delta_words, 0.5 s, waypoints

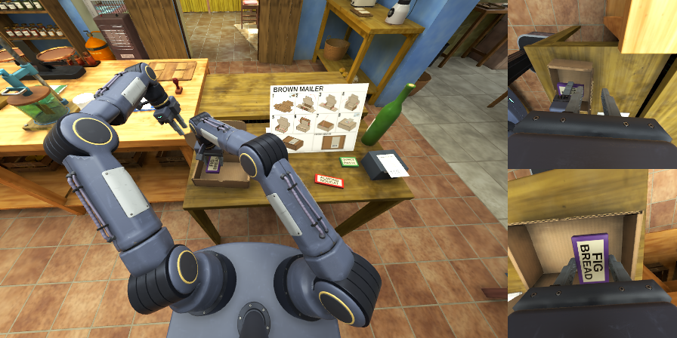R -182 617 473, 0 100 0, -100 0 5, 59. L -303 488 555, 27 96 -2, 4 1 100, 34. Base. Head 2 54. Camera 704, 0 82 58, 100 0 0

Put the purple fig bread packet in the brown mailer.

R down 35 tipaway 0 close 2 L right 1 B500500500 E501500
